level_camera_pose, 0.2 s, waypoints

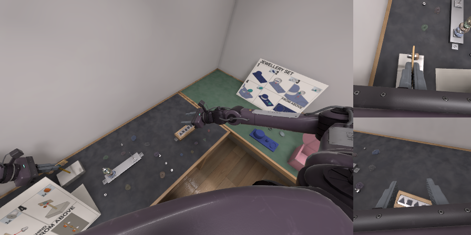R 55 603 456, -74 58 35, 43 -1 90, 55. L -564 620 188, 40 82 40, 71 0 -71, 3. Base. Head -15 52. Camera 1602, 0 79 61, 100 0 0
R514651364426558535543499590055 L359655297540582540571500429003 B500500500 E500500

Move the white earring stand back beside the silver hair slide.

L359655297540582540571500429030
